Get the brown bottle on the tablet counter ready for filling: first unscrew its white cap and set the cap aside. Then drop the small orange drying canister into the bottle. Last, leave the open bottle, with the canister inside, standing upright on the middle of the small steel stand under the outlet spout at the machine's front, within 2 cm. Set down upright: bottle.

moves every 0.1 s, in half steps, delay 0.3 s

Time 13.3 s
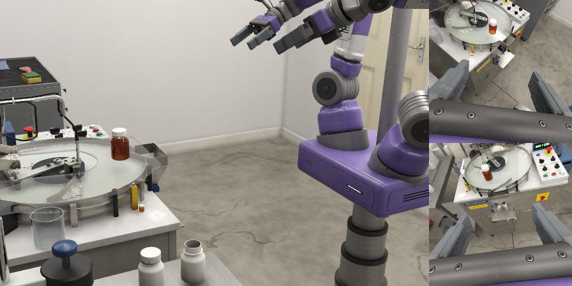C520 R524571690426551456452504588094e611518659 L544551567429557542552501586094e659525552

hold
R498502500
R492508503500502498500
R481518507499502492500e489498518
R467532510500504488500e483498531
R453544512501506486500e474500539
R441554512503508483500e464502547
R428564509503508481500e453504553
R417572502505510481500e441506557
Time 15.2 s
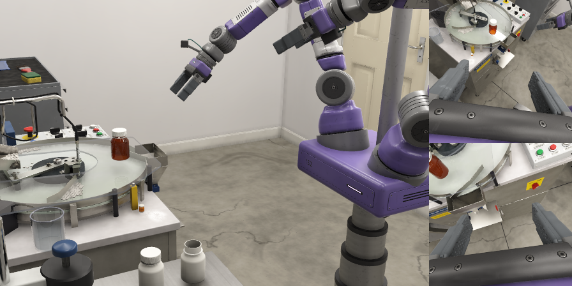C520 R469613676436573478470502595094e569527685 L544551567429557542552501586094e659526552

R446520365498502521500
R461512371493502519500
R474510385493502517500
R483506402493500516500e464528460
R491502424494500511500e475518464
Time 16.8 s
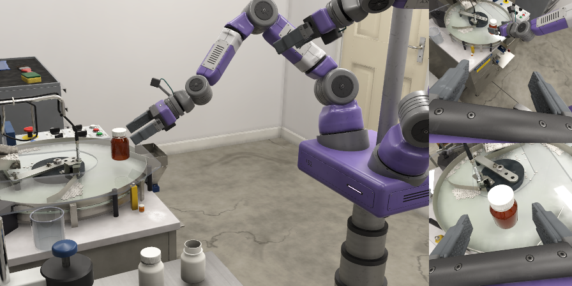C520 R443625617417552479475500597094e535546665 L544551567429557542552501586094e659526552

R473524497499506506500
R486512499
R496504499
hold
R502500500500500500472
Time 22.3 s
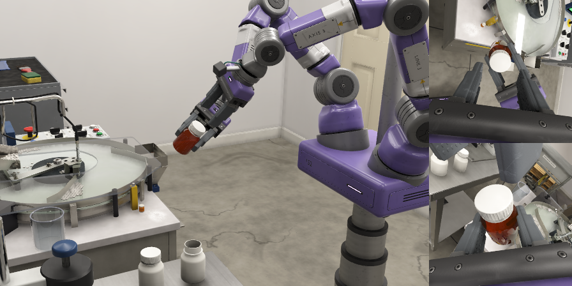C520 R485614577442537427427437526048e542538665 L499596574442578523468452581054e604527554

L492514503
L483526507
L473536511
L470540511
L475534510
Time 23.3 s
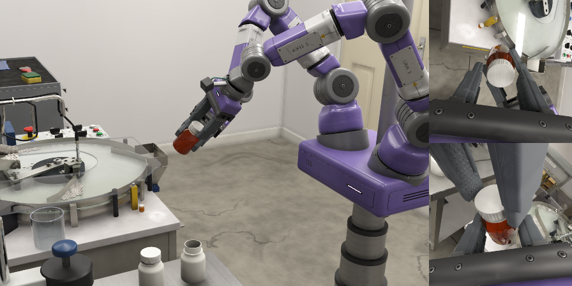C520 R485614577442537427427437526047e542538665 L492606577442578523469452582054e595531555

hold
hold
L500500500500500500490
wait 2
L500500500515480493500
L500500500530458489500
L500498500547436481500
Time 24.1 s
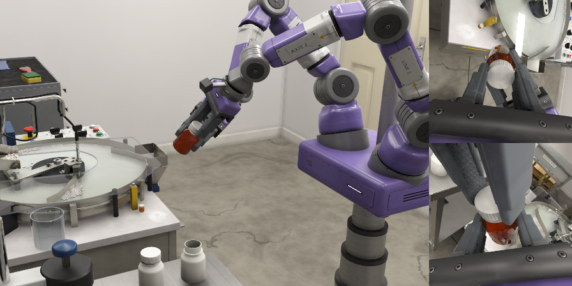C520 R485614577443537427426437526047e542538666 L492606577442578523469452582039e595532555

L500498500561420475500
L500498500565414474500
L500500500565414474500
L502500500563416475500
L502500500563418475500
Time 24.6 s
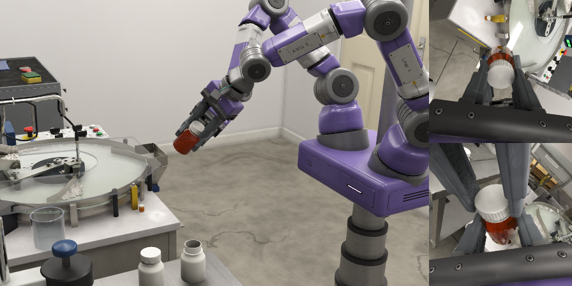C520 R485614577443538427426438525047e543538666 L492606577442578524435438544039e595531558

L502500500563418475500
L502500500562418473500
L500500500562418473500
L500500500563418475500
L502500500563416475500e498498533
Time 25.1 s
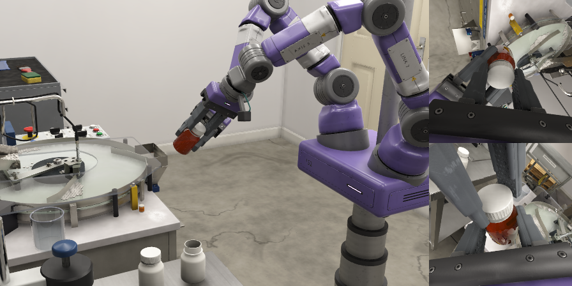C520 R485614577442537427427437526047e543538665 L492606577441577523424457451039e594529564

L502500500563416475500
L502498502563418475500
L502500500563418475500
L502500500565418474500
L502500500565418474500
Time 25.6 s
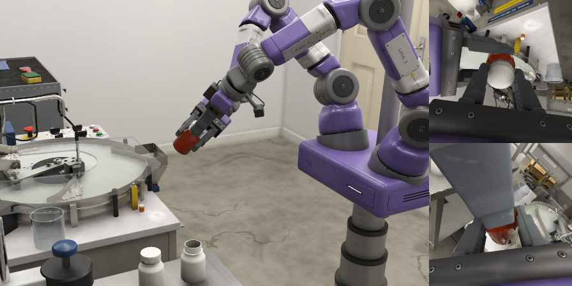C520 R485614577442537427427437526047e543538665 L492606577441578523482515403039e594529572

L502498500563418475500
L500498502563418475500e494504536
L500500502563418475500
R498500500498500500500 L500500500563416475500
L502498500563416475500
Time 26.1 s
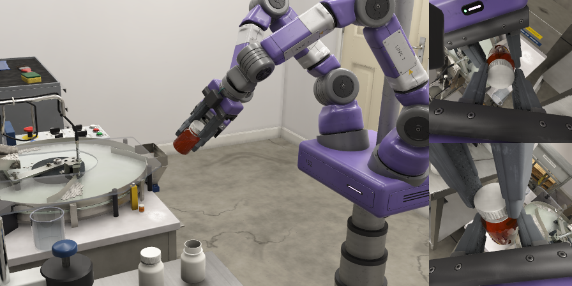C520 R485614577442537427427437526047e543538665 L492606577442578523556559443039e593529579

L502498500563418475500
L502500500563418475500
L502500500563416475500
L502498500563416475500e493508528
L502498500563416475500
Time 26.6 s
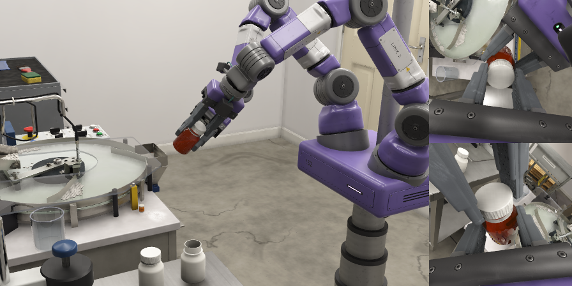C520 R485614577442537427427437526047e543538666 L492606577442578523580550534039e591530587

L500498500563416475500
L500500500563416475500
L502498500563416475500e494510521
L502498500563416475500
L502498500563418475500
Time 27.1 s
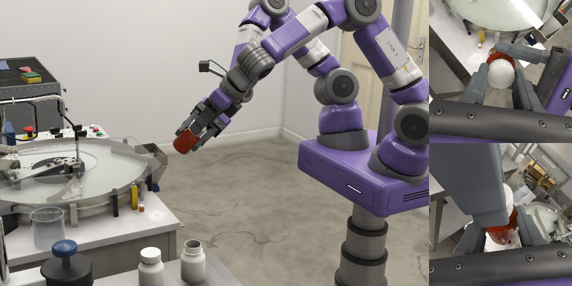C520 R485614577442537427427437526047e543538666 L492606577442578523531495595039e589532593

L502498498559422477500
L506492497536450485500
L509488496513482494500e506498509
hold
L504498499
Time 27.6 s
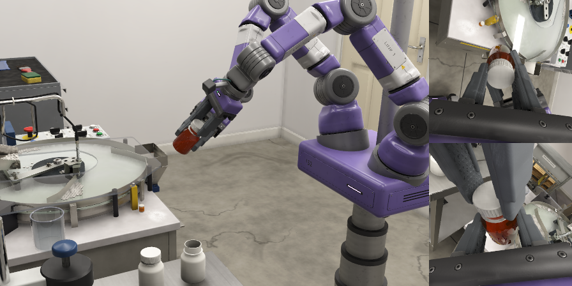C520 R485614577442537427427437527047e542538666 L492605577442578524456445571039e588534598

hold
hold
L506492497
R500500502 L511482496
R501506506500502498500 L505482503494506501500
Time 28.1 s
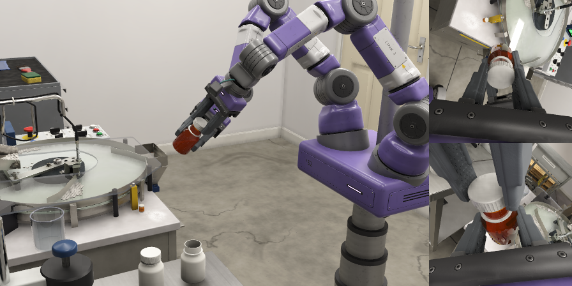C520 R485614577442537427427437527047e542538666 L494604576442578524449443564039e589534599

R502512512497506494500 L491492516486514502500
R502526524492510491500 L460514536477522506500
R502540536490514488500 L434536554471528509500
R502552548487518484500 L423548560469532510500
R502560557484522480500 L423548560467532508500
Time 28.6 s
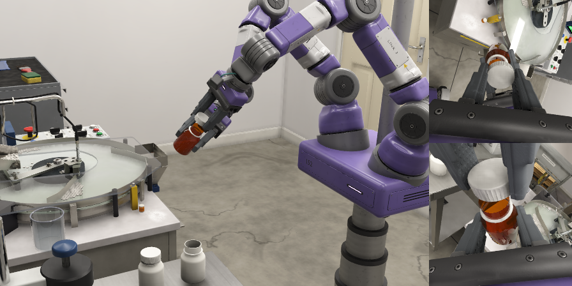C520 R485615579441537428426439529047e542538666 L494601577442578523453445569039e590533600

R510562557482522481500e474532515 L421546559467532510500e449568531
R507566562482524481500 L423548560469532510500e450572527
R505568562482526479500 L421548561469532510500e451578519
R503570564482526477500 L419548561467534510500e449586511
R505570564482526479500 L419548559467534510500e447596501
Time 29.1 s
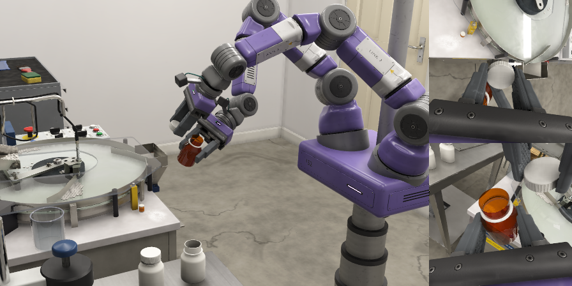C520 R486629591435537434425455548047e536545670 L475612592442580516479466592039e578547607

R507566564484524478500 L424550552471530509500
R507566562484524478500 L437556534479522508500
R506564558484524480500 L449560513489512506500
R505556550485520482500 L465556500494506503500
R504546544487516486500 L481548495
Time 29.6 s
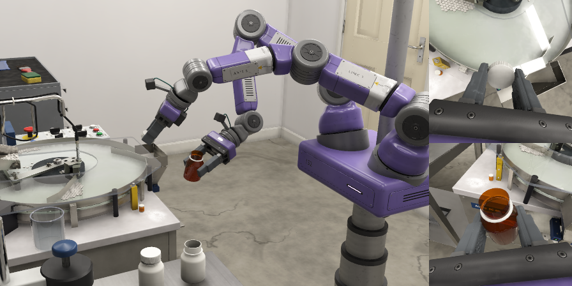C520 R488648609428541443432480571047e529558677 L455625608440580510510494599039e564571609

R504532532492512489500 L491530495
R503520518497508492500 L498516498502500500514
R501510508 L500506498
R500504502 L500504498500500500500
hold
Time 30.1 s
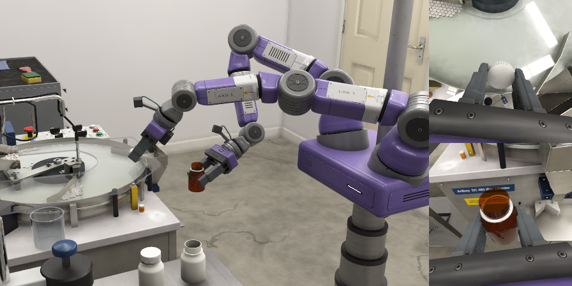C520 R489661621426545450444499583047e526569686 L447638609439579509516500599039e557588600

hold
hold
hold
hold
R500500500498500500500 L508490497
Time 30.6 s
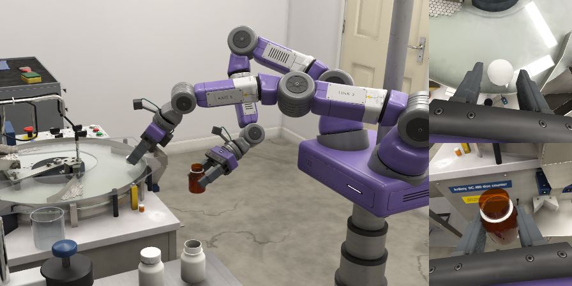C520 R489663622426546452445500584047e526570686 L446639609439579510516500599053e557589600

L517482491
L533478478500506502500
L546484461501512504500
L557490443503518504500e529406493
L565498432503524504500e524410461
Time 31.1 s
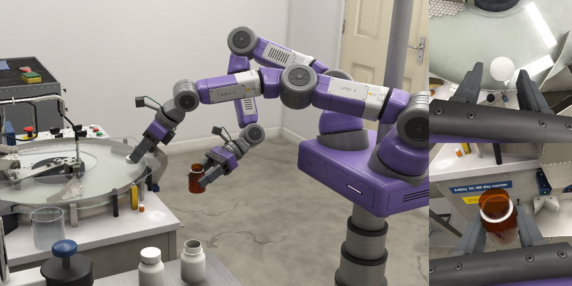C520 R489662622426546451445500584047e526570686 L449637608439578510516500599053e559584603

L570502423501526506500e521416435
L570504423501528506481e519430422
L557512419501526506500
L542518415501526506500
L525530414503524504500
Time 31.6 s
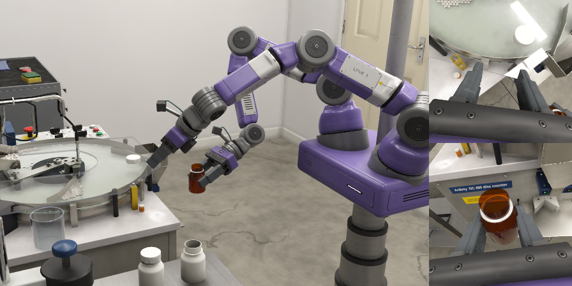C520 R489663622426546451445500584047e526570686 L465635591438575524535499594053e566560598

L512538417503522504500
L499548439501518504500
L487550470500512502500e474554470
L483544495e478548492
L485532505e484534501
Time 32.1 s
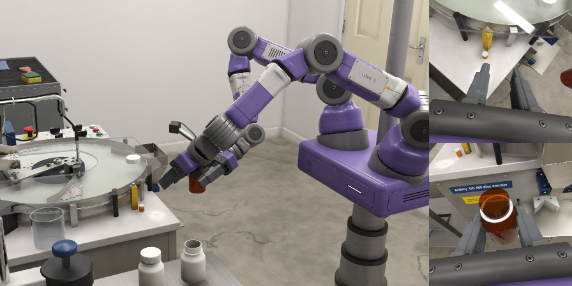C520 R489662622426546451445500584047e526570686 L473642569441571538554500584034e565557576

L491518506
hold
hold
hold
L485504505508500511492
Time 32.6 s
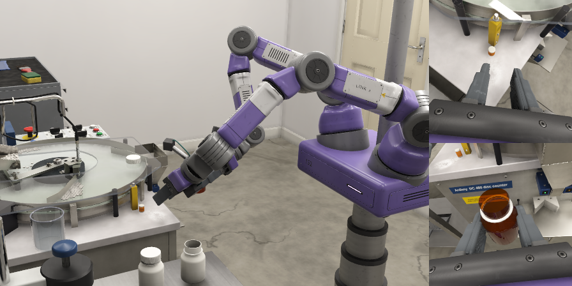C520 R489662622426546451445500584047e526570686 L470650568442571540557500582034e560568572

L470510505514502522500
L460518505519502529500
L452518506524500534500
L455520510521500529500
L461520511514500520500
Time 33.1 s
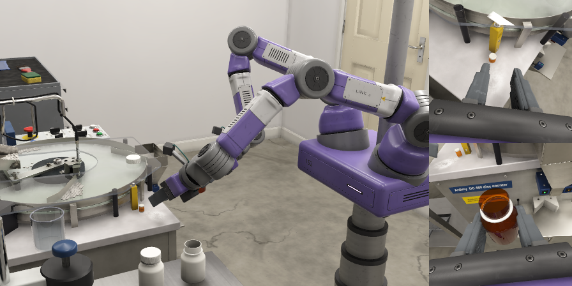C520 R489662622426546451445500584047e526570686 L466652569436562545558500582028e559571568

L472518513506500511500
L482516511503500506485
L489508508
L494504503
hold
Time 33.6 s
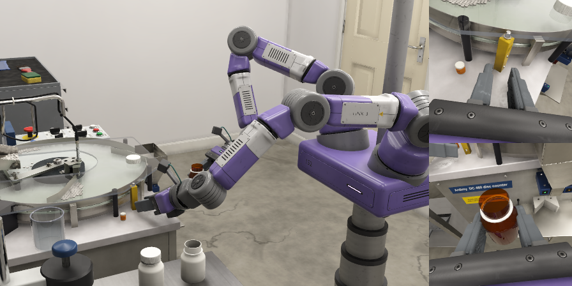C520 R489662622426546451445500584047e526570686 L456657572426542553558500581019e557588561

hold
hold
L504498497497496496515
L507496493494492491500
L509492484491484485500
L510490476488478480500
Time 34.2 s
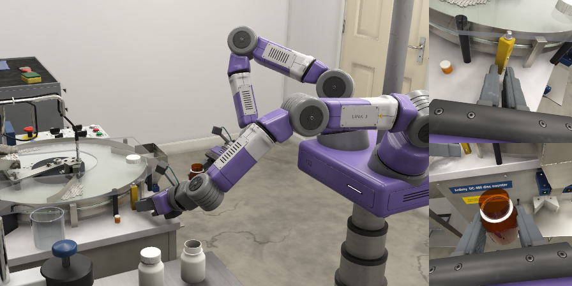C520 R489662622426546451445500584047e526570686 L455658573426542553558500581011e556591561

L500490465489470482500e502456532
L486494458493466485500
L474498454496462489500
L463500452497460492500
L458504459497464496500
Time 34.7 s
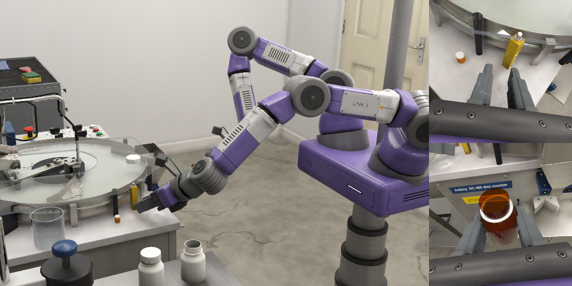C520 R489662622426546451445500584047e526570686 L456656567425555536544500590026e557579566

L458508469498468498500
L460510483500476502500
L462510494501484504500
L473510499500490502500
L484506503500494502485
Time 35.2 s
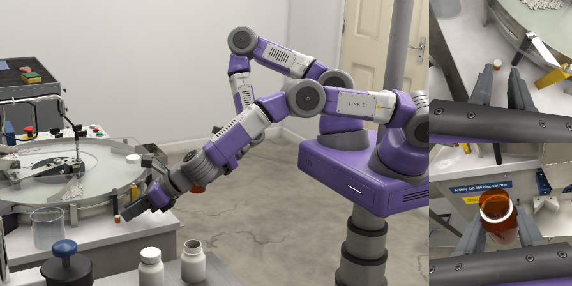C520 R489662622426546451445500584047e526570686 L447657556421561509512500599026e555584571

L492502503
L496500501
L498502500
hold
hold
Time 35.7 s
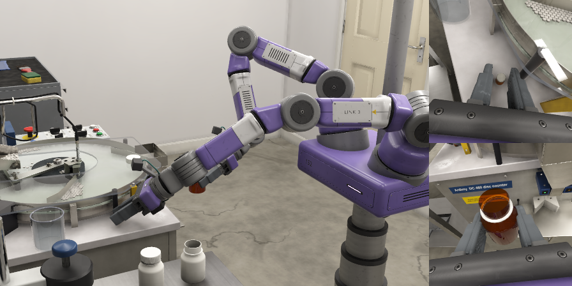C520 R489662622426546451445500584047e526570686 L441658556419559502503500600020e554593573

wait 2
L508496497500502498500
L515490493500506498500
L529478491499514496500
L541470491499520496500
L548466510499526496500e514430489
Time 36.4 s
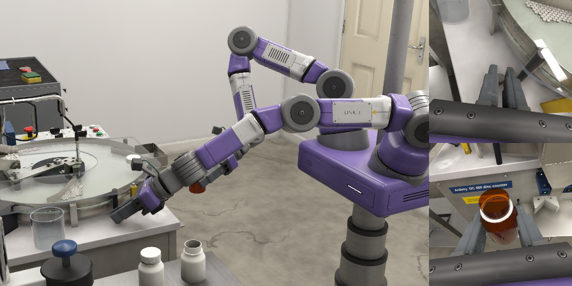C520 R489663622426546451445500584047e526570686 L441658556420559503504500600013e554593572

L554470531499530494500
L556472553499534494500
L557476569499536494500
L559478579499536494500
L557480583499534496500
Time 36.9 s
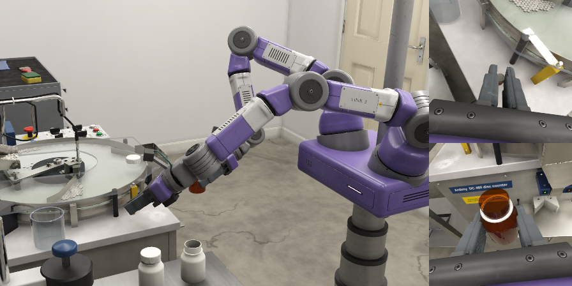C520 R489663622426546451445500584047e526570686 L452651557424562517523501597013e557577569

L554482586500530498500e519454525
L551484591500524500500e518458531
L545488596502518502500e518462531
L542490598505514503500e517466529
L541492596503512504500
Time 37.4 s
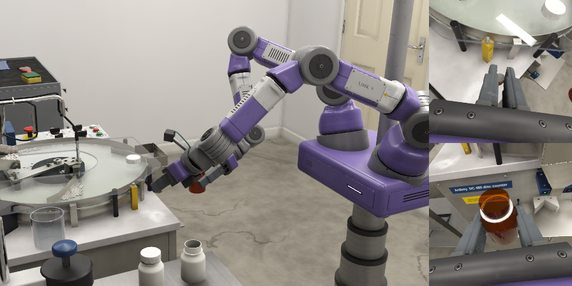C520 R489662622426546451445500584047e526570686 L467645577434565539551500586013e563562573

L542492598503510504500
L539494597505510503500
L538496591505510503500
L534502575503506504500
L531510560500504502500e507496537
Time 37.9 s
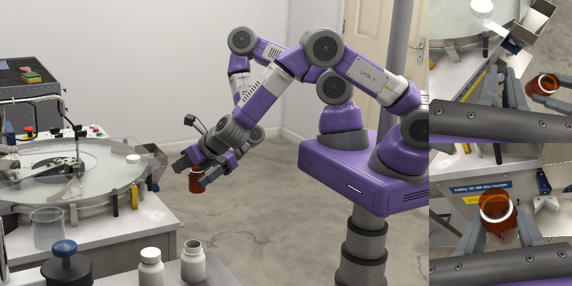C520 R489663622426546451445500584047e526570686 L479642603438562549562500579013e567553581

L526518542e502504534
L520522531
L513518518
L508510511
L505504505
